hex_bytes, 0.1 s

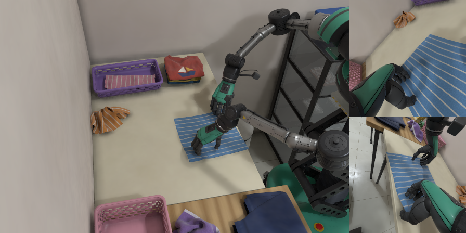R 218 992 1061, 6 99 9, -49 11 -86, 41, tips 15 19 124, 21 75 125, 4 75 125, -13 75 122, -28 77 109. L 129 994 859, 11 99 0, 99 -11 -3, 49, tips 15 -15 124, 21 -79 125, 4 -79 125, -13 -79 122, -28 -82 109. Base. Camera 1772, 0 69 72, 100 0 0

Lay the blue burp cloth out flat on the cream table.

7FF7F47908008008009338008008008008008008008008008008008008008008008008008008008008007C7800800800800800800800800800800800800800800800800800800
